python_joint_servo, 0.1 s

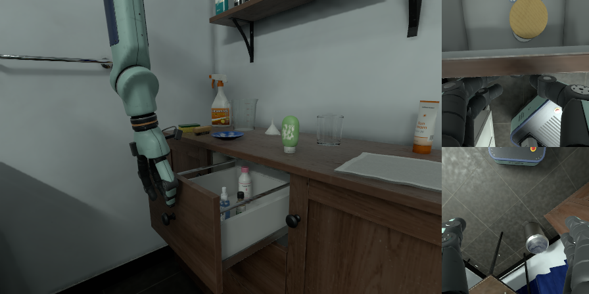R joints -30 33 3 95 -42 77 -68, 531 7 499, 0 0 -100, 0 100 0, 152, tips 0 -92 177, 15 90 178, -15 90 178. L joints 58 32 -12 129 -15 -9 87, 234 604 153, 11 11 -99, 72 -69 0, 43, tips 0 34 177, 15 -32 178, -15 -32 178. Torso joints 523. Camera 462 52 403, -13 97 -22, 99 13 -3
right.servo_j([-0.519, 0.580, 0.054, 1.650, -0.734, 1.336, -1.190])
right.gripper.move(0.152)
right.move_thumb(0.000, -0.092, 0.177)
right.move_index(0.015, 0.090, 0.178)
right.move_middle(-0.015, 0.090, 0.178)
left.servo_j([1.021, 0.563, -0.209, 2.250, -0.256, -0.154, 1.522])
left.gripper.move(0.043)
left.move_thumb(0.000, 0.034, 0.177)
left.move_index(0.015, -0.032, 0.178)
left.move_middle(-0.015, -0.032, 0.178)
torso.move(0.523)

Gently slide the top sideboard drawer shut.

right.servo_j([-0.520, 0.582, 0.054, 1.647, -0.735, 1.338, -1.190])
left.servo_j([1.033, 0.583, -0.171, 2.174, -0.251, -0.163, 1.526])
left.gripper.move(0.044)
left.move_index(0.015, -0.033, 0.179)
